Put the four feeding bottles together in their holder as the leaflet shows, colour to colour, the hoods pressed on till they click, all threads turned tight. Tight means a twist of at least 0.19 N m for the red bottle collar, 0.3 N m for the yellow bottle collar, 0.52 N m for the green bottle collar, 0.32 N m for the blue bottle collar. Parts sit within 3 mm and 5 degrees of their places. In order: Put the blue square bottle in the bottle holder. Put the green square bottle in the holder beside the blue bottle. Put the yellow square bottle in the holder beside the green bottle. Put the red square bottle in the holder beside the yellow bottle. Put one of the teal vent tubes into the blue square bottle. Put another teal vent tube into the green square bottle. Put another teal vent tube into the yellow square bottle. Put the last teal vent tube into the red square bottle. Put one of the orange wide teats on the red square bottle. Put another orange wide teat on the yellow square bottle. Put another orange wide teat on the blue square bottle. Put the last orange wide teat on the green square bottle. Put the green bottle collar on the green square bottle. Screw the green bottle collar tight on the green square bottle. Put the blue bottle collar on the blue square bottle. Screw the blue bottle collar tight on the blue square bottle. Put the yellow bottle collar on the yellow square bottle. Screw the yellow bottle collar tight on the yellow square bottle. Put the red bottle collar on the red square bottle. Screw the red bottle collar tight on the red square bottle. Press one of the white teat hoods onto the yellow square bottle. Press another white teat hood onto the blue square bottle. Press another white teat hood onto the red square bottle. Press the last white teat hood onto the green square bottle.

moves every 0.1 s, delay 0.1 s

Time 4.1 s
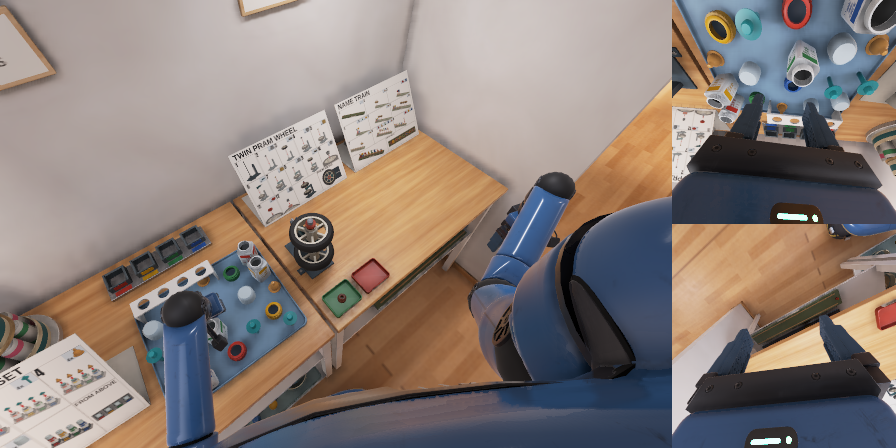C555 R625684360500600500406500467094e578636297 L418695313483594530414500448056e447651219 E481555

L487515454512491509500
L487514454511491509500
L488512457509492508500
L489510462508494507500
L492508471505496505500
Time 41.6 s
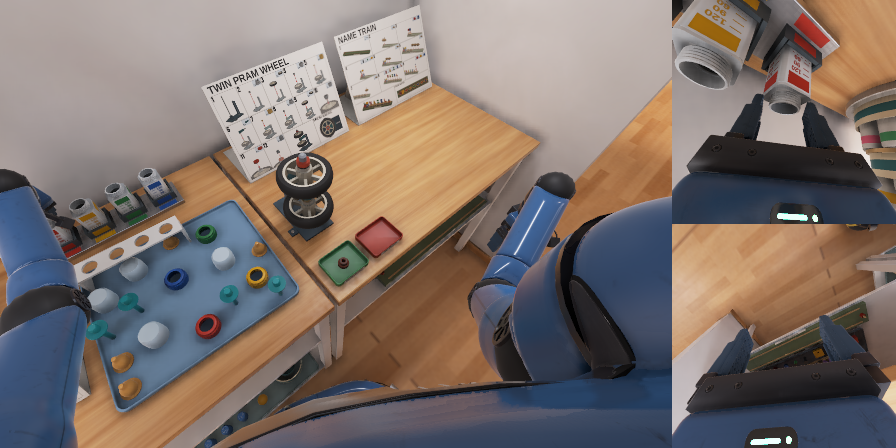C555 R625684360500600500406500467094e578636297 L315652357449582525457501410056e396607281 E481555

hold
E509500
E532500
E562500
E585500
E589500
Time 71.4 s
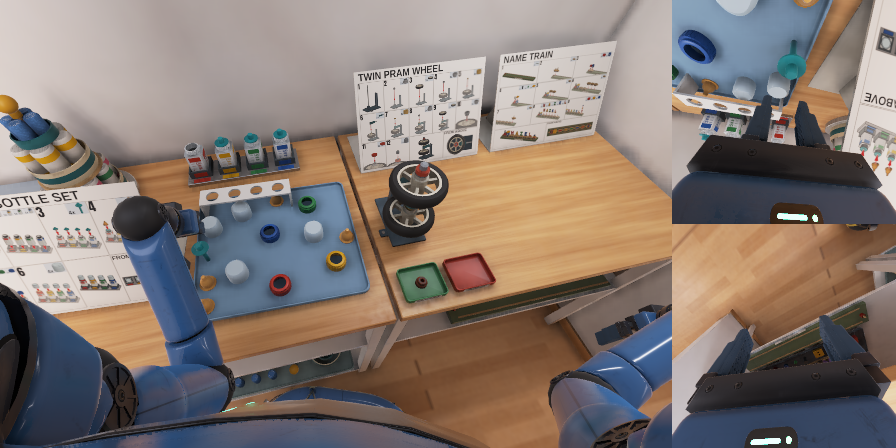C555 R671684291500600500401500512094e601636256 L416648347490587549402500479034e444649262 E507555

hold
hold
hold
hold
L499513500
L499524500
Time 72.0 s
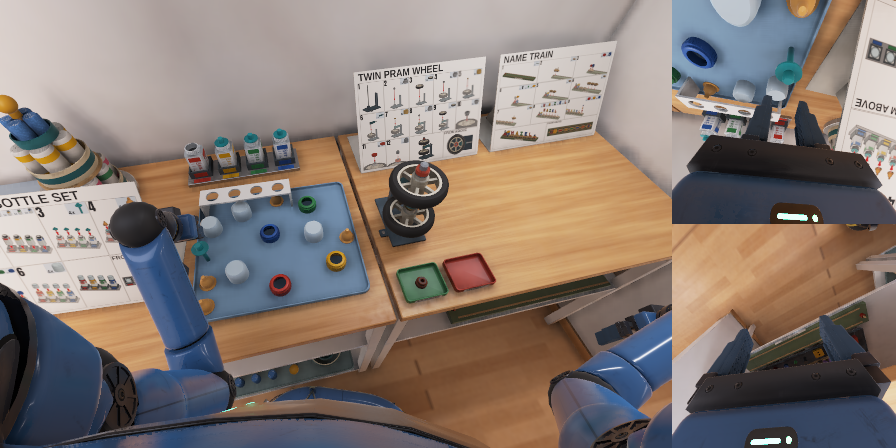C555 R671684291500600500401500512094e601636255 L416648345490587549402500479034e444650260 E507555

L499524499
L500519499500500501475
L500513499
L500507500
hold
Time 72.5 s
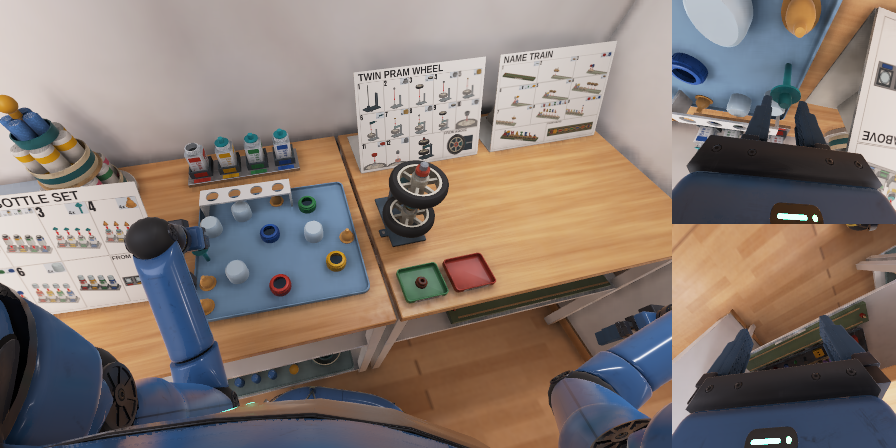C555 R671684291500600500401500512094e601636256 L416659345489587549402500479034e447650253 E507555

hold
hold
hold
hold
L500491500
L500483501
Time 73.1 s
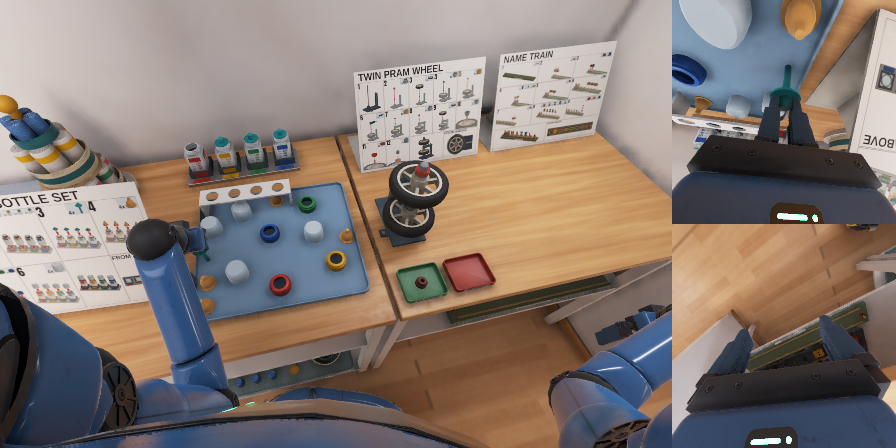C555 R671684291500600500401500512094e601636255 L416659345489587549402500479016e447651253 E507555

L499479504
L499477509
L498476516
L497475524
L496476534500499499500
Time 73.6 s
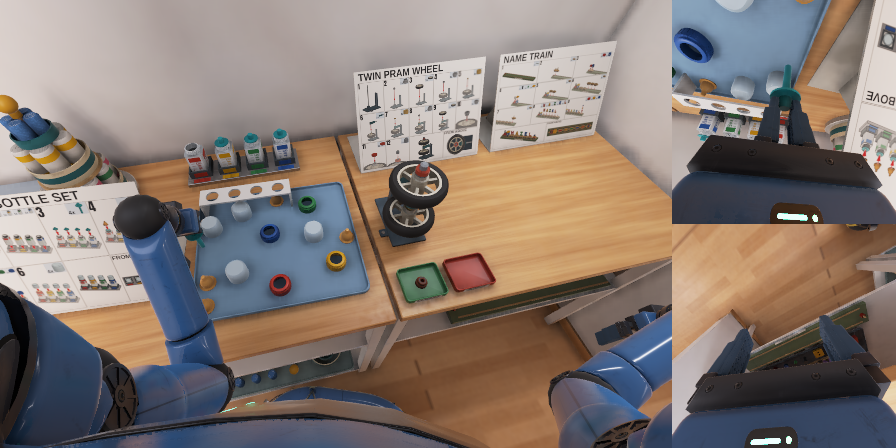C555 R671684291500600500401500512094e601636256 L415647351489587549402499479016e443649263 E507555

L494478541
L492480545500499500500
L490483546
L489486546
L488487546
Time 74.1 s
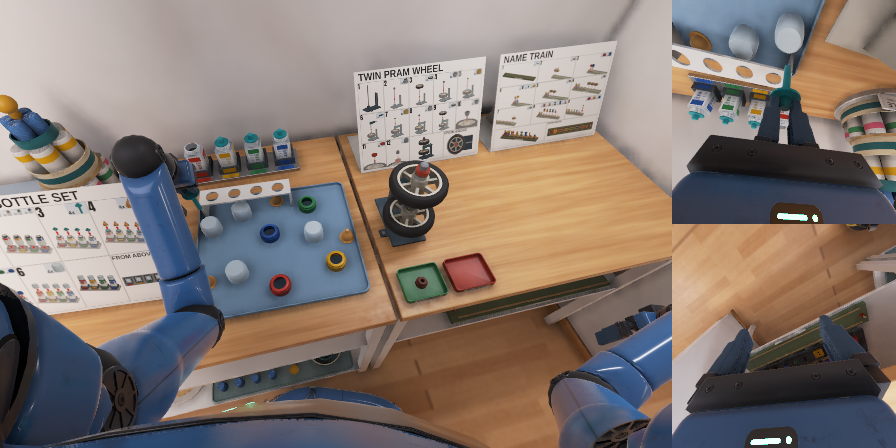C555 R671684291500600500401500512094e601636255 L411636374489587548403500477016e436640287 E507555

L487489546
L485490546
L484491546
L482492546
L481493545501501501500
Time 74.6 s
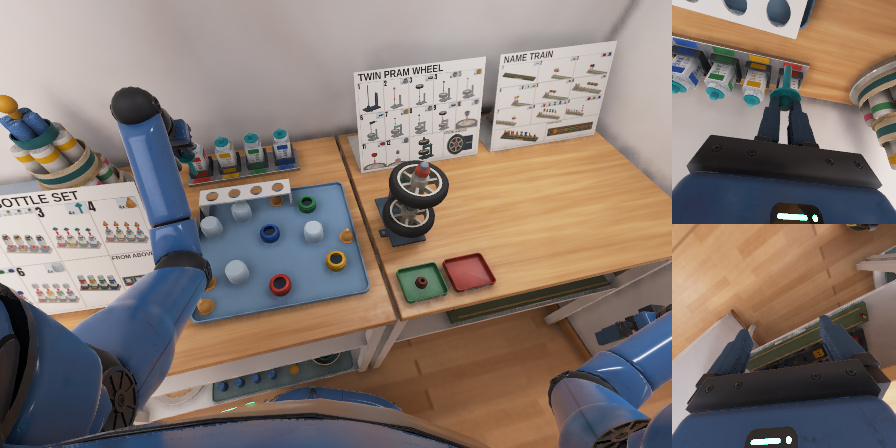C555 R671684291500600500401500512094e601636255 L403631400489587548403500477016e431626307 E507555

L481494545
L481497542501501500500
L483500538
L487503529
L491504520
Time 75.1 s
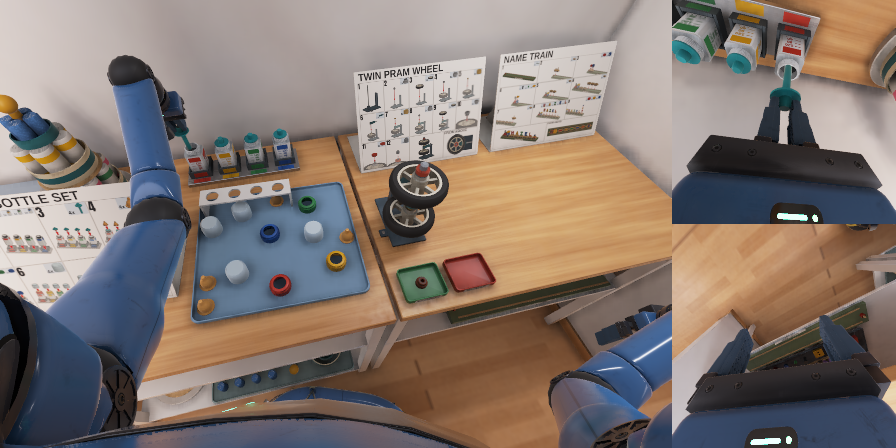C555 R671684291500600500401500512094e601636255 L394629423490587548402500479016e424605322 E507555

L495505511
L497504506
hold
hold
hold
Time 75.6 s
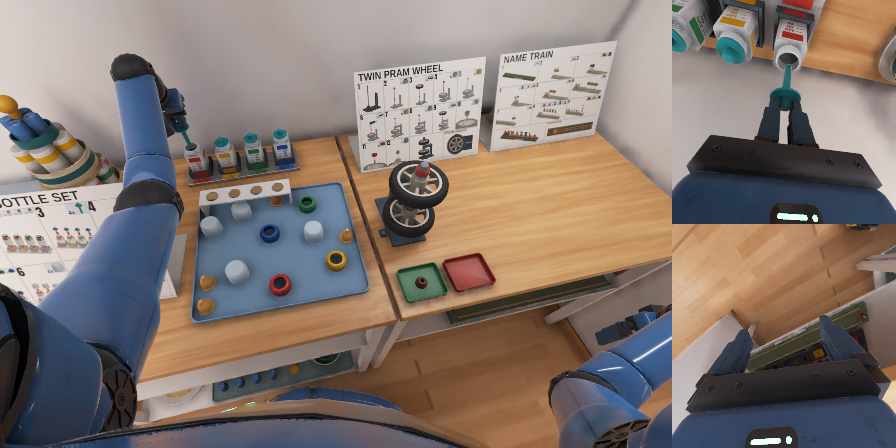C555 R671684291500600500401500512094e601636255 L392631428489587549402500478016e423598325 E507555

hold
hold
L501513500
L502526500
L501531500
L500529500
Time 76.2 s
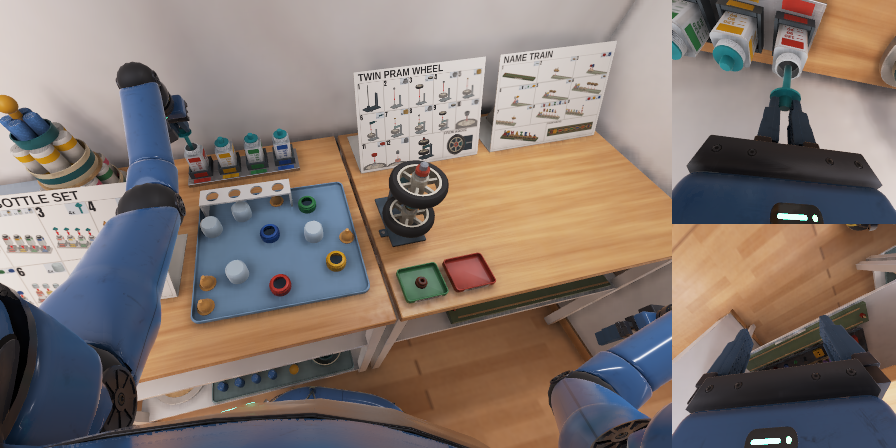C555 R671684291500600500401500512094e601636256 L392635428489587549402500478016e423600325 E507555

L500522499
L500514499
L500508499
L500505500500500500518
hold
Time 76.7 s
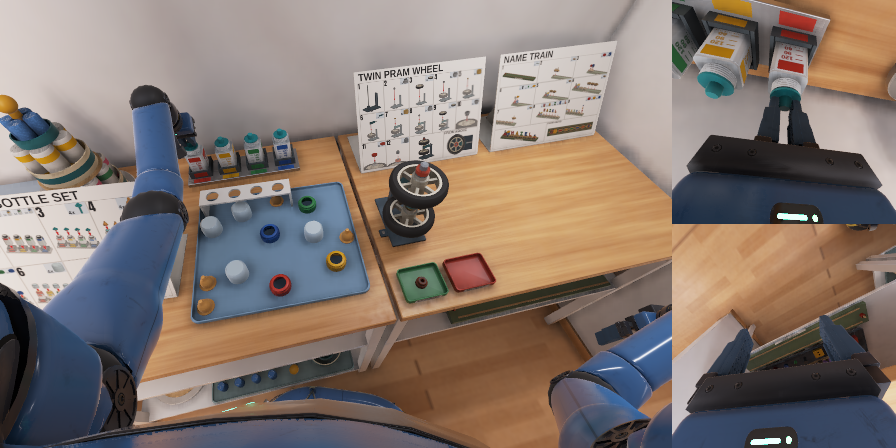C555 R671684291500600500401500512094e601636255 L392648427489587549402500478016e424603323 E507555

hold
hold
hold
hold
hold
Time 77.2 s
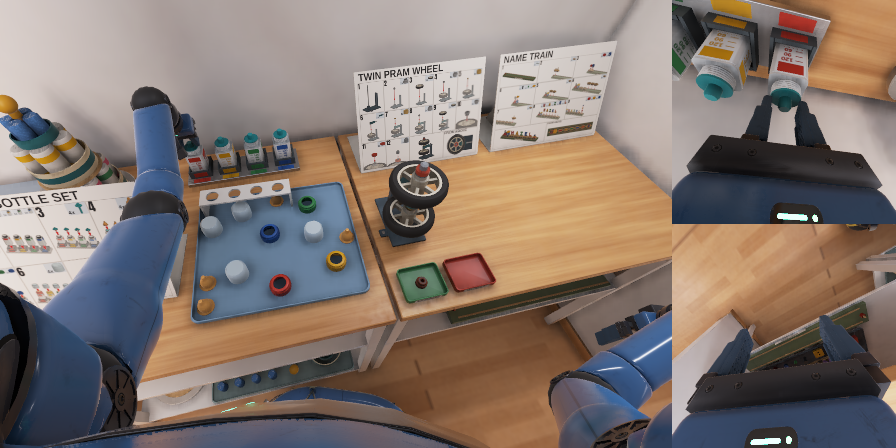C555 R671684291500600500401500512094e601636255 L392648427489587549402500478034e424602323 E507555

hold
L502501490500499500500
L505503479501497500500
L509505467501494501500
L511506458502492501510
L512507453502490501500
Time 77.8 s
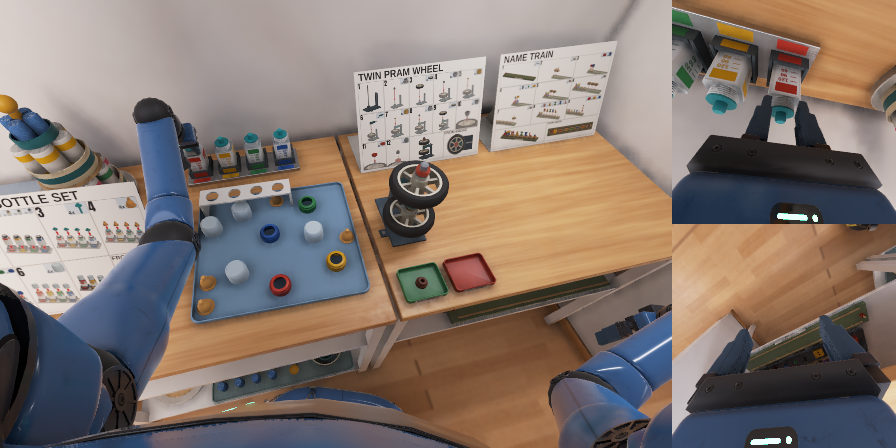C555 R671684291500600500401500512094e601636255 L394649419486586549404500474034e427615316 E507555

L513507451502489500500
L513507451502488500500
L512508451502488501500
L512508451502488502500
L512507450501487501500
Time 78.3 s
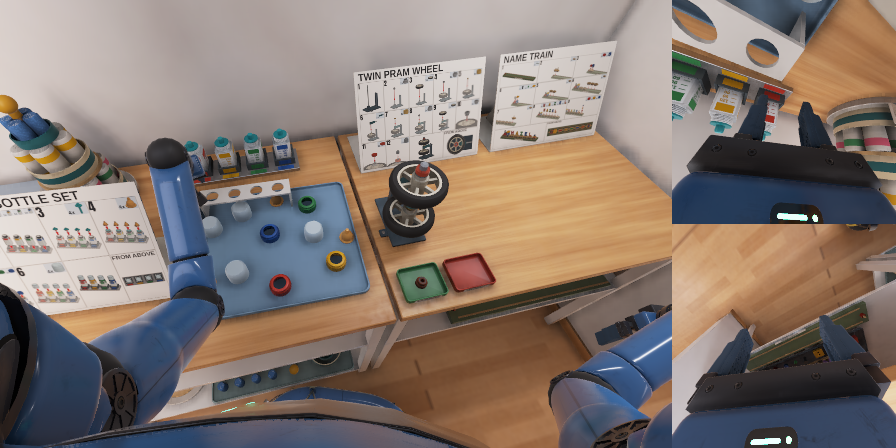C555 R671684291500600500401500512094e601636255 L402654390474583549412500453044e436637294 E507555

L512507450501486501500
L512507450502486502500
L511507450502487502500
L512506450502487501500
L512506449501487502500
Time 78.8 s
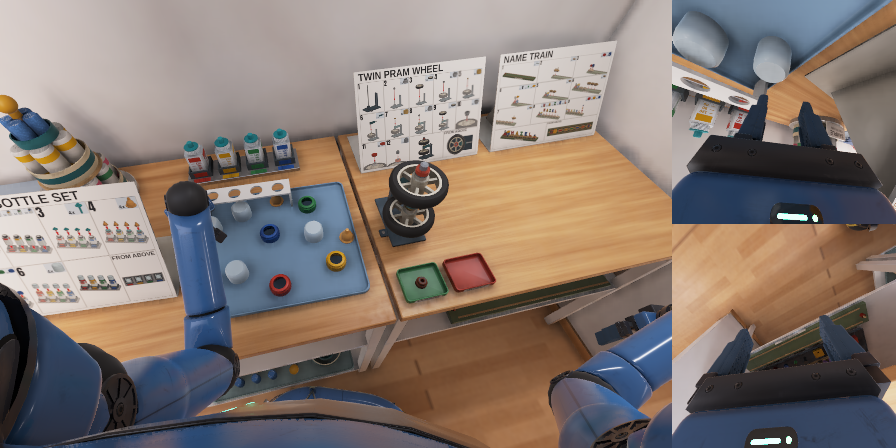C555 R671684291500600500401500512094e601636255 L408657362460581544426500432044e445648270 E507555

L512506449501487502500
L512506450501487502500
L512506450501488502500
L512506449501489502500
L512506450501490501500
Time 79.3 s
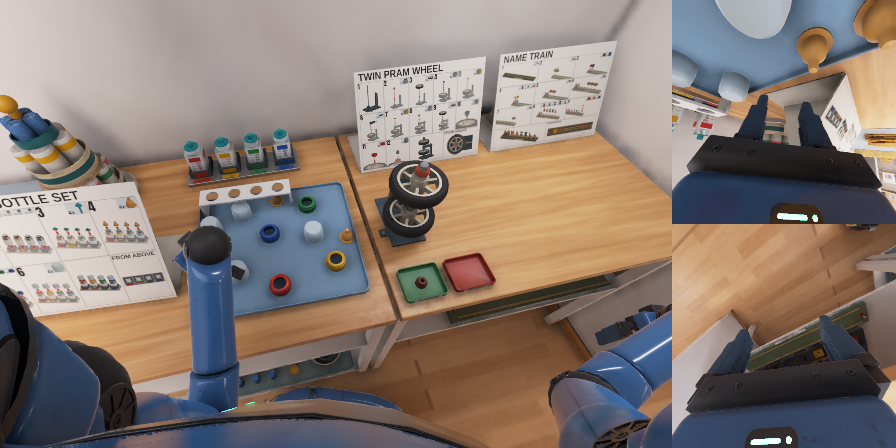C555 R671684291500600500401500512094e601636255 L415660335448578535444500417044e450651245 E507555

L511505454501492501500
L510504459500494501500
L507504469
L505503480
L502501490
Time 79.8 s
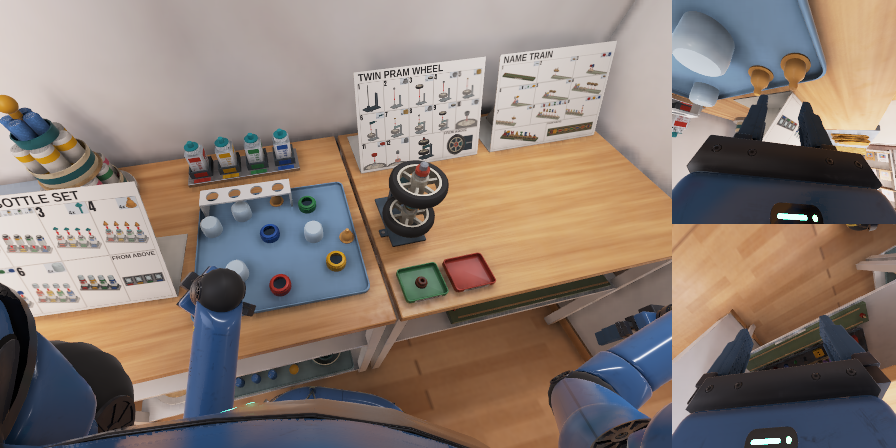C555 R671684291500600500401500512094e601636256 L420663313443577530453500412044e448647223 E507555

hold
L500500500
hold
hold
L500512500
L501524500501499500500
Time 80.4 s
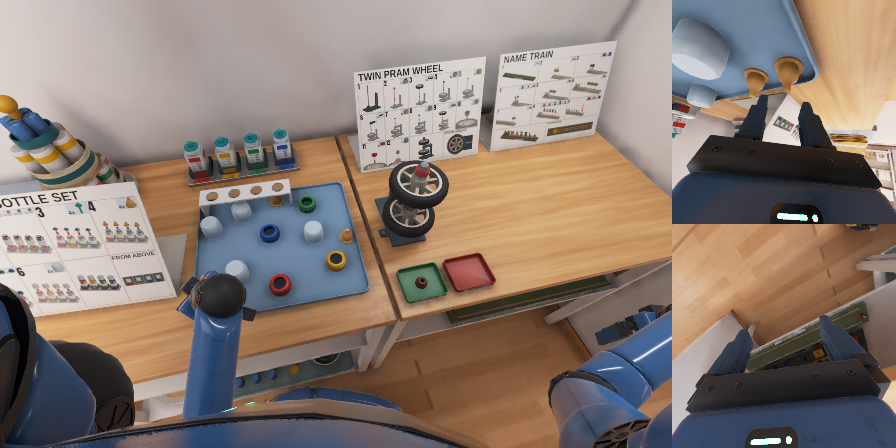C555 R671684291500600500401500512094e601636255 L421663312443577530453500412044e447647220 E507555

L501524499
L500519500500500500478
L500513500
L500507500
hold
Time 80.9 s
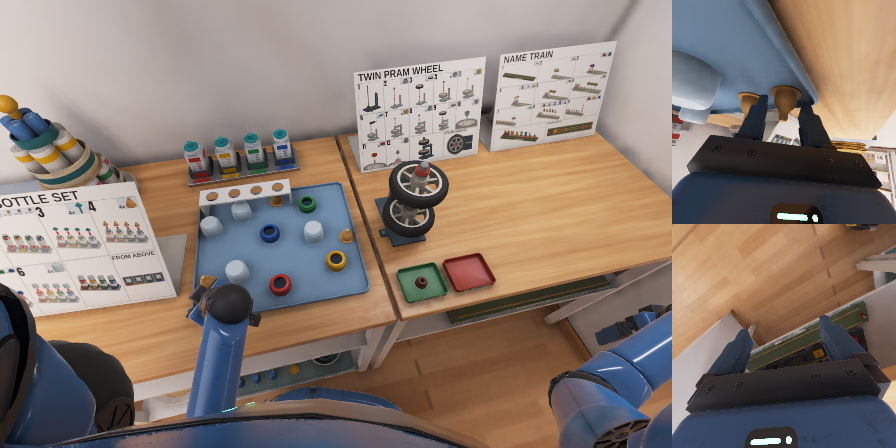C555 R671684291500600500401500512094e601636255 L421674312443576530454500411044e447645217 E507555

hold
hold
hold
L500500500
hold
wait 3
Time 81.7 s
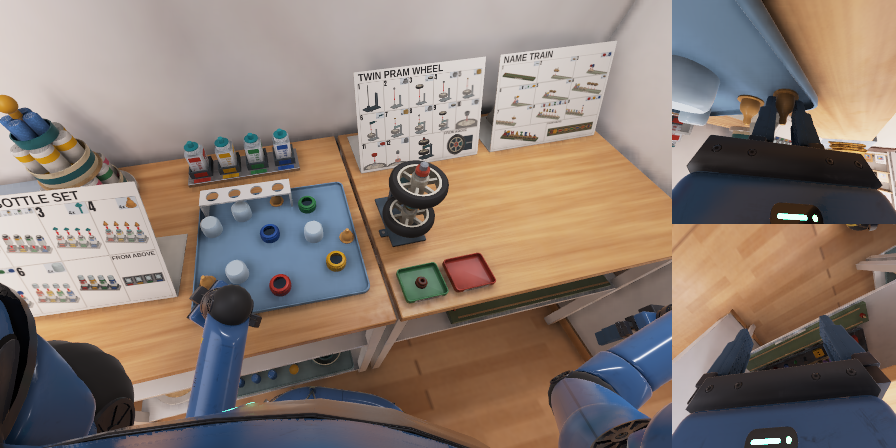C555 R671684291500600500401500512094e601636256 L421674312443576530454500411024e446645216 E507555

L500501500
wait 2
L500491500
L499480501
L499473506
L498472511
L496470522
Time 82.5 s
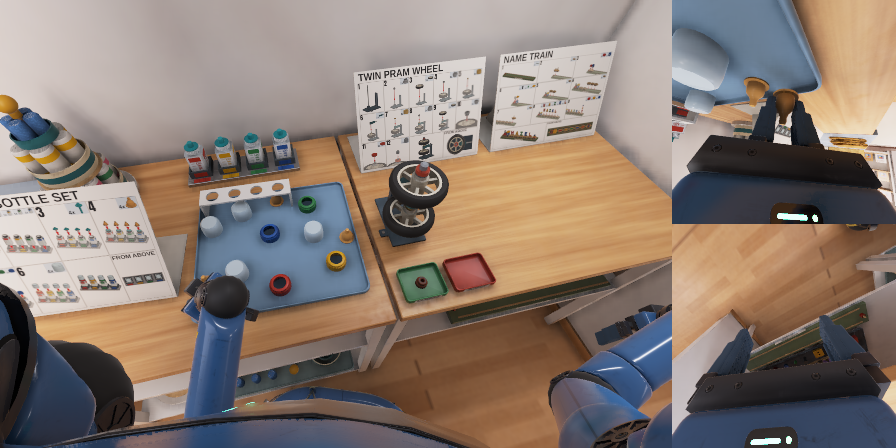C555 R671684291500600500401500512094e601636256 L421665314443577530454500411024e447646220 E507555

L494469533
L492472541500500500500
L491476545500501500500
L491480548500502500500
L491483549500503500500
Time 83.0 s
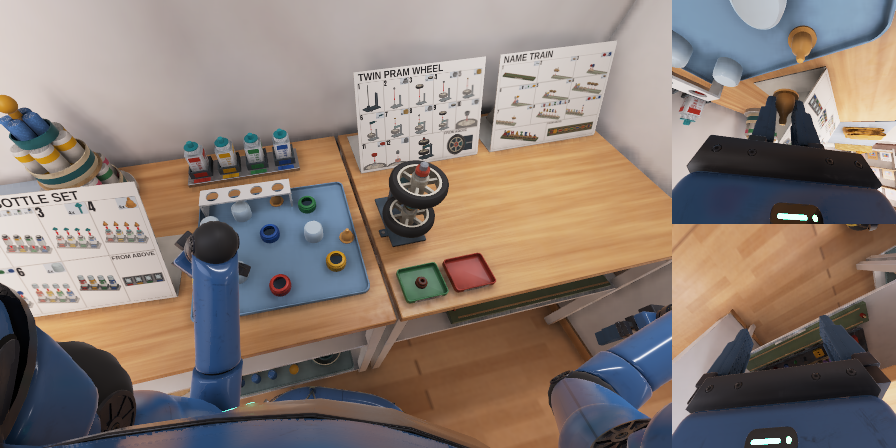C555 R671684291500600500401500512094e601636255 L417651334444577530453500412024e450651247 E507555

L490486549500504500500
L490487550501505501500
L490489551501505501500
L490490550500505500500
L489491551500506500500
